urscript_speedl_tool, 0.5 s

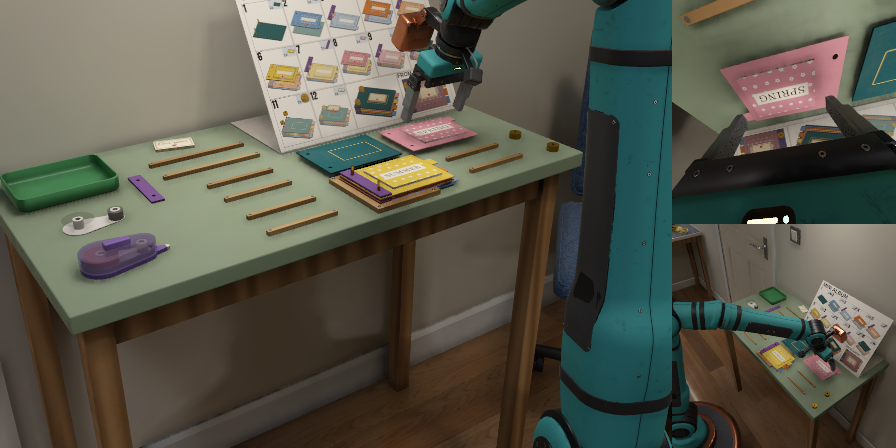R 177 486 1391, -19 94 30, -85 0 -53, 110. Camera 1340, 0 46 89, 100 0 0

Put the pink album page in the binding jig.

speedl(in_tool([0.019, 0.001, 0.051, 0.00, 0.00, 0.00]), a=5)
rq_move(0)
